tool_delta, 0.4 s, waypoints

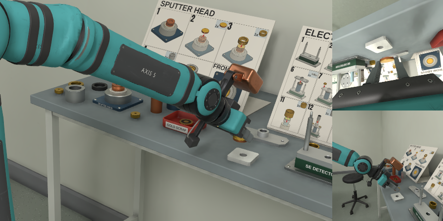R 207 538 1210, 55 63 55, -70 0 71, 37. Camera 600, 2 37 93, 100 -5 0

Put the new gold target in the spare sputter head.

R472670479477500481463
